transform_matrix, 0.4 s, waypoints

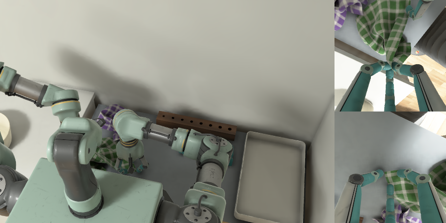R 410 56 15, -1 0 -100, 18 98 0, 37, tips 0 -27 147, 23 13 146, -23 13 146. L 368 219 115, 0 0 -100, -49 -87 0, 0, tips 0 9 144, 7 -1 142, -3 -3 141. Camera -302 -239 1205, 63 15 -76, 24 -97 0
right matrix: -0.983 0.182 -0.007 0.410 0.182 0.983 0.002 0.056 0.007 0.001 -1.000 0.015; gripper: 0.037; thumb: 0.000 -0.027 0.147; index: 0.023 0.013 0.146; middle: -0.023 0.013 0.146
left matrix: 0.870 -0.494 -0.001 0.368 -0.494 -0.870 -0.001 0.219 -0.001 0.001 -1.000 0.115; gripper: 0.000; thumb: 0.000 0.009 0.144; index: 0.007 -0.001 0.142; middle: -0.003 -0.003 0.141

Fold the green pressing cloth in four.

right matrix: -0.983 0.183 -0.009 0.410 0.183 0.983 0.000 0.056 0.009 -0.002 -1.000 0.011; gripper: 0.021; thumb: 0.000 -0.017 0.143; index: 0.013 0.007 0.142; middle: -0.013 0.007 0.142
left matrix: 0.870 -0.494 -0.002 0.368 -0.494 -0.870 -0.001 0.219 -0.001 0.001 -1.000 0.115; gripper: 0.016; thumb: 0.000 -0.010 0.131; index: -0.016 0.010 0.125; middle: 0.017 0.011 0.124
